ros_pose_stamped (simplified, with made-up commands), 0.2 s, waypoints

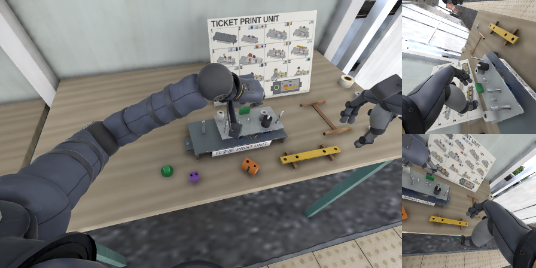R 508 -199 1054, 0 0 -100, 98 17 0, 54, tips 15 12 124, 24 81 125, 6 81 125, -10 40 66, -21 39 59. L 589 54 984, 48 19 -86, -53 84 -11, 47, tips 14 -16 125, 23 -77 125, 6 -78 125, -10 -40 66, -21 -39 59. Base. Head 18 50. Camera 135 41 1379, 60 19 -77, 31 -95 1
right_pose: {position: {x: 0.5084, y: -0.1987, z: 1.0537}, orientation: {x: 0.642, y: 0.766, z: -0.002, w: 0.001}}
right_gripper: {position: 0.0540}
right_thumb: {thumb_x: 0.0147, thumb_y: 0.0121, thumb_z: 0.1242}
right_index: {index_x: 0.0237, index_y: 0.0812, index_z: 0.1254}
right_middle: {middle_x: 0.0061, middle_y: 0.0812, middle_z: 0.1249}
right_ring: {ring_x: -0.0101, ring_y: 0.0401, ring_z: 0.0660}
right_little: {little_x: -0.0211, little_y: 0.0395, little_z: 0.0594}
left_pose: {position: {x: 0.5891, y: 0.0543, z: 0.9837}, orientation: {x: -0.283, y: 0.921, z: 0.022, w: 0.267}}
left_gripper: {position: 0.0466}
left_thumb: {thumb_x: 0.0145, thumb_y: -0.0160, thumb_z: 0.1246}
left_index: {index_x: 0.0232, index_y: -0.0774, index_z: 0.1253}
left_middle: {middle_x: 0.0063, middle_y: -0.0776, middle_z: 0.1250}
left_ring: {ring_x: -0.0101, ring_y: -0.0400, ring_z: 0.0663}
left_little: {little_x: -0.0212, little_y: -0.0394, little_z: 0.0592}
base: {forward: 0.0000, left: 0.0000, turn_left: 0.000}
head: {pan: 0.313, tilt: 0.873}

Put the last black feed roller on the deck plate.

right_pose: {position: {x: 0.5085, y: -0.1988, z: 1.0537}, orientation: {x: 0.642, y: 0.766, z: -0.002, w: 0.001}}
right_gripper: {position: 0.0539}
right_thumb: {thumb_x: 0.0147, thumb_y: 0.0122, thumb_z: 0.1242}
right_index: {index_x: 0.0237, index_y: 0.0814, index_z: 0.1254}
right_middle: {middle_x: 0.0061, middle_y: 0.0814, middle_z: 0.1249}
right_ring: {ring_x: -0.0102, ring_y: 0.0403, ring_z: 0.0652}
right_little: {little_x: -0.0208, little_y: 0.0395, little_z: 0.0596}
left_pose: {position: {x: 0.5876, y: 0.0820, z: 0.9794}, orientation: {x: -0.352, y: 0.906, z: 0.037, w: 0.233}}
left_gripper: {position: 0.0467}
left_thumb: {thumb_x: 0.0145, thumb_y: -0.0159, thumb_z: 0.1246}
left_index: {index_x: 0.0232, index_y: -0.0775, index_z: 0.1252}
left_middle: {middle_x: 0.0063, middle_y: -0.0777, middle_z: 0.1249}
left_ring: {ring_x: -0.0101, ring_y: -0.0398, ring_z: 0.0663}
left_little: {little_x: -0.0208, little_y: -0.0394, little_z: 0.0593}
